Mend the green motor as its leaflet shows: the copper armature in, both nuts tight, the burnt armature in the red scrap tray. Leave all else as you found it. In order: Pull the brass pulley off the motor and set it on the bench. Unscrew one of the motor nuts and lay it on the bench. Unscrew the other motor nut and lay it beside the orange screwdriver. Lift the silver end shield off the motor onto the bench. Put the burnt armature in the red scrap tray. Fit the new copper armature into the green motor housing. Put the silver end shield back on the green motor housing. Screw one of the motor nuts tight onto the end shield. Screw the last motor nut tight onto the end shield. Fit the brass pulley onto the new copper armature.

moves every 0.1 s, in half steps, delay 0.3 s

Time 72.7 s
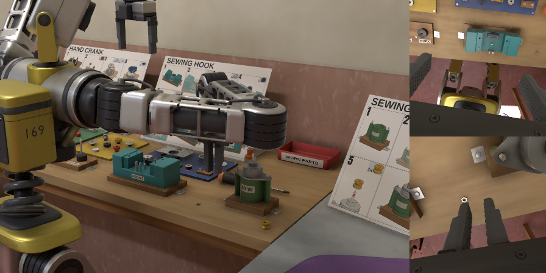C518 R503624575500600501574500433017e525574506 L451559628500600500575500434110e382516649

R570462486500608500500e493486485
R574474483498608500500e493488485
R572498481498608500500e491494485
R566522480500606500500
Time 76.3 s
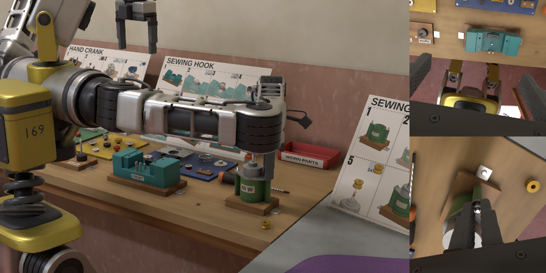C518 R535626568500600500520500402009e521573497 L451559628500600500575500434110e382515649

R500500500500382500500
R500500500500382500500
R500500500500382500500
R500500500500382500500
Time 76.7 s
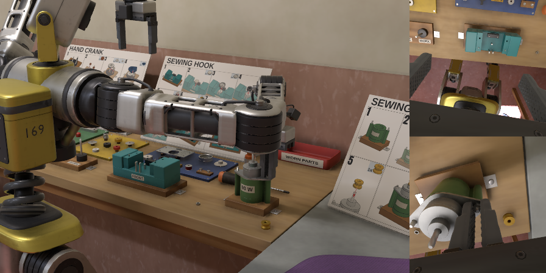C518 R535626568500600500587500451009e521573497 L451559628500600500575500434110e382515649

R500500500500382500500
R500500500500382500500e500494496
R500500500500382500500
R500500500500382500500
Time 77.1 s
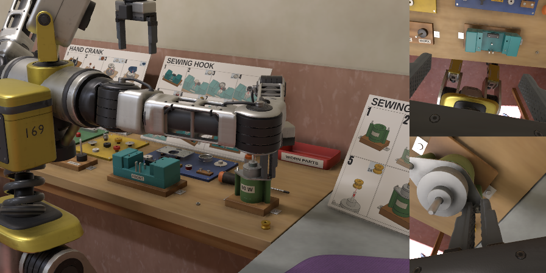C518 R535626568500600500594500535009e521573497 L451559628500600500575500434110e382515649

R500500500500382500500
R500500500500384500500
R500500500500384500500
R500500500500382500500
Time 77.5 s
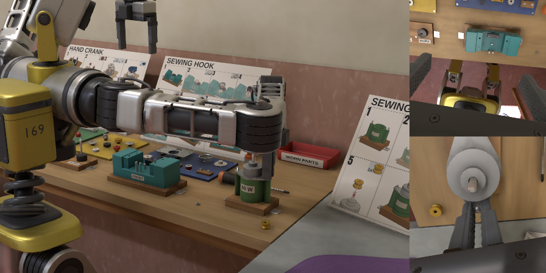C518 R535626568500600500534500594009e521573497 L451559628500600500575500434110e382515649

R500500500500382500500
R500500500500390500510
R500500500500430500506e502492500
R500500500500474500500
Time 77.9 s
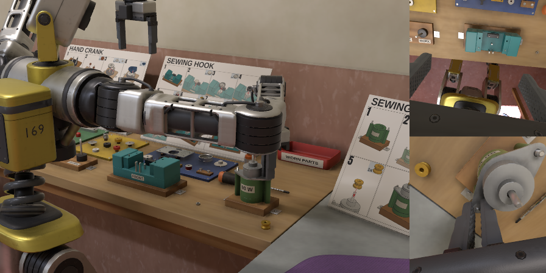C518 R535626568500600500451500587009e521573497 L451559628500600500575500434110e382515649

hold
R500500500500504500500
R502494500500526500500
R502490500500554500500
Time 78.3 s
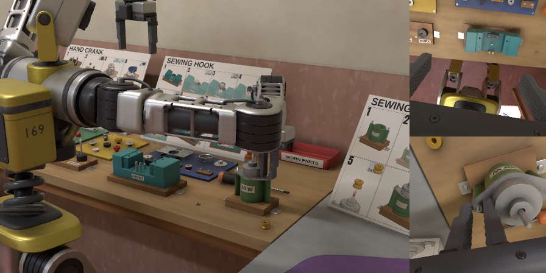C518 R535626568500600500420500560015e521572497 L451559628500600500575500434110e382515649

R502492498500586500500
R502496498500610500500
R502498498500620500500
R500500500500622500500
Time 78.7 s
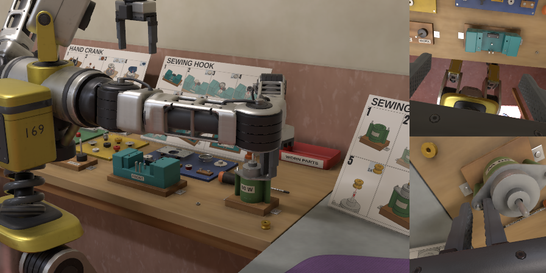C518 R535625568500600500439500579015e521572497 L451559628500600500575500434110e382515649

R500500500500622500500
R500500500502620500500
R500500500502620500500
R500500500500622500500e502494500
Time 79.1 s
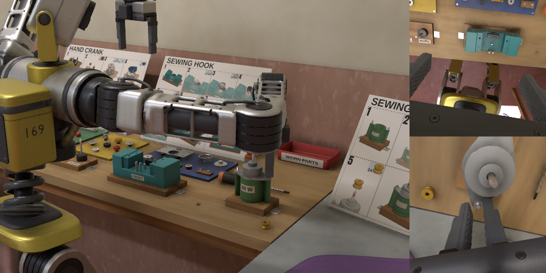C518 R535625568500600500522500598015e521573497 L451559628500600500575500434110e382515649

R500500500500622500500
R500500502500622500500
R500500500500622500500
R500500500500620500500
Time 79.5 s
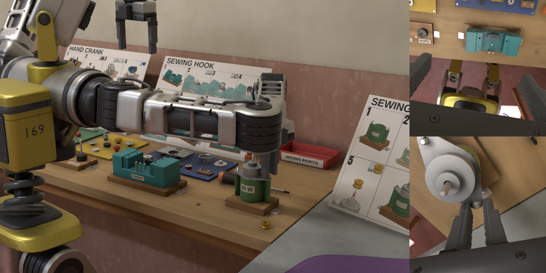C518 R535625568500600500589500545015e521573497 L451559628500600500575500434110e382515649

R500500500500620500500
R500500500500622500500
R500500500500622500500
R500500500500622500500e502492498
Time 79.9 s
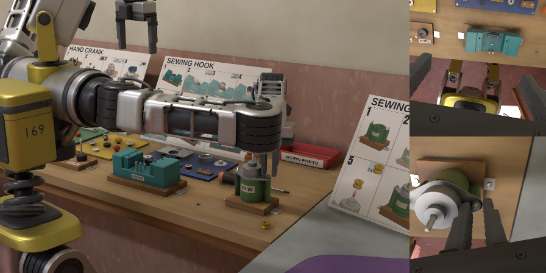C518 R535625568500600500591500459015e521573497 L451559628500600500575500434110e382515649

R500500500500622500500
R500500500502622500500
R500502500500620500500
R500500500500620500500
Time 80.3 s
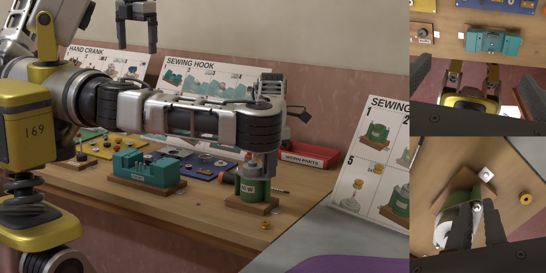C518 R535625568500600500525500403015e521573497 L451559628500600500575500434110e382515649

R498500502500622500500
R498502500500616500500
R498506502500582500500
R498508502500546500500
